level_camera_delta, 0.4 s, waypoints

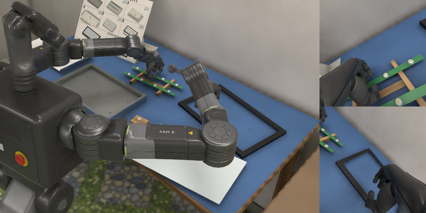R 162 864 1087, 0 100 0, 59 0 81, 12, tips 18 28 106, 17 66 108, 6 43 74, -10 40 66, -21 39 59. L -14 952 1397, 11 99 -8, -58 0 -81, 11, tips 18 -29 106, 18 -66 108, 6 -44 74, -10 -40 66, -21 -39 60. Base. Camera 971, 0 63 78, 100 0 0

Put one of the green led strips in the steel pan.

R500500500501499500499t500500500i500500501m500500500r500500500l500500501 L500509499500500500499t500500500i500500500m500500500r500500500l501500500
